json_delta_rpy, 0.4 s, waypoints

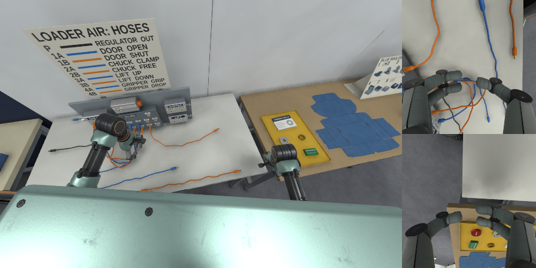R 357 -364 66, 9 -23 -97, 93 37 0, 22, tips 0 -20 129, 12 19 130, -12 19 130. L 370 337 158, 0 1 -100, -100 7 0, 22, tips 0 20 130, 12 -19 131, -12 -19 131. Base. Camera 119 1 787, 50 3 -86, 6 -100 0

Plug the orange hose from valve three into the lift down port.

{"right": {"position": {"x": 0.0, "y": 0.8, "z": 0.4}, "rotation": {"roll": -0.1, "pitch": 0.1, "yaw": -0.7}, "grip": 0.18, "thumb": {"thumb_x": 0.0, "thumb_y": 0.2, "thumb_z": 0.0}, "index": {"index_x": 0.0, "index_y": 0.1, "index_z": -0.3}, "middle": {"middle_x": 0.0, "middle_y": -0.1, "middle_z": 0.1}}, "left": {"position": {"x": 0.0, "y": 1.0, "z": -0.4}, "rotation": {"roll": -0.1, "pitch": 0.0, "yaw": 0.0}, "grip": 0.18, "thumb": {"thumb_x": 0.0, "thumb_y": 0.1, "thumb_z": 0.0}, "index": {"index_x": 0.0, "index_y": 0.0, "index_z": 0.3}, "middle": {"middle_x": 0.0, "middle_y": 0.1, "middle_z": 0.1}}, "base": {"forward": 0.6, "left": 67.9, "turn_left": 4.0}}
